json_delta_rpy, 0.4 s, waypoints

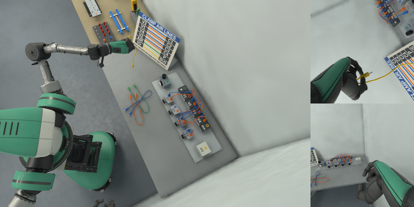R 415 -258 321, 7 70 -71, 98 9 19, 13, tips 17 27 107, 17 67 108, 6 43 74, -10 41 66, -22 39 60. L 439 566 505, 29 91 -30, -95 31 1, 0, tips 18 -36 107, 19 -57 109, 6 -45 62, -10 -43 56, -22 -42 51. Base. Camera 646 -157 1425, -3 37 -93, 100 9 0

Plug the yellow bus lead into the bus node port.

{"right": {"position": {"x": 0.2, "y": -0.1, "z": 0.0}, "thumb": {"thumb_x": 0.1, "thumb_y": -0.5, "thumb_z": 0.1}, "index": {"index_x": 0.0, "index_y": 0.1, "index_z": -0.2}, "middle": {"middle_x": 0.2, "middle_y": 0.0, "middle_z": 0.1}, "ring": {"ring_x": -0.1, "ring_y": 0.0, "ring_z": -0.4}, "little": {"little_x": 0.2, "little_y": -0.2, "little_z": 0.0}}, "left": {"position": {"x": 0.0, "y": -1.0, "z": 0.9}, "rotation": {"roll": 0.0, "pitch": -0.1, "yaw": 0.0}, "thumb": {"thumb_x": 2.1, "thumb_y": -22.2, "thumb_z": -15.8}, "index": {"index_x": 3.9, "index_y": 21.9, "index_z": -16.5}, "middle": {"middle_x": 0.0, "middle_y": 0.0, "middle_z": -0.1}, "ring": {"ring_x": -0.1, "ring_y": -0.2, "ring_z": -0.1}, "little": {"little_x": 0.4, "little_y": 0.0, "little_z": -0.1}}}
